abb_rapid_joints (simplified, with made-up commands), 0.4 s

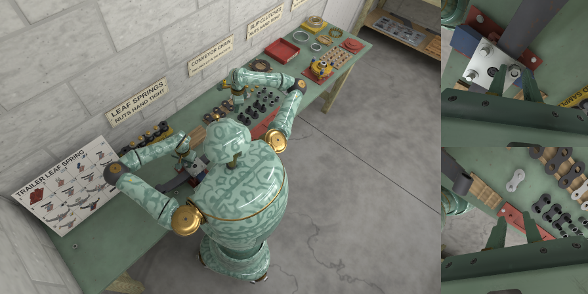R joints 127 74 -92 126 156 -131 49, 382 -326 244, 0 0 -100, 79 -62 0, 31. L joints 114 19 -101 121 -111 94 6, 368 35 124, 0 0 -100, 92 40 0, 29. Torso joints 249. Base. Camera -188 339 1268, 38 -37 -85, -70 -72 0
T_ROB_R: MoveAbsJ [126.9,74.3,-91.7,125.8,156.3,-130.5,49.3], v10, fine, tool0;
T_ROB_R: g_MoveTo 30.7;
T_ROB_L: MoveAbsJ [114.0,19.4,-100.6,121.4,-111.3,94.0,5.8], v10, fine, tool0;
T_ROB_L: g_MoveTo 29.1;
Set_torso [248.7];
Set_base [0.0,0.0,0.0];

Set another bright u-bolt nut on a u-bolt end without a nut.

T_ROB_R: MoveAbsJ [126.9,74.2,-91.8,125.8,156.3,-130.5,49.4], v10, fine, tool0;
T_ROB_L: MoveAbsJ [108.9,20.2,-95.7,121.8,-117.1,101.0,58.9], v60, fine, tool0;
Set_base [0.2,0.1,0.0];
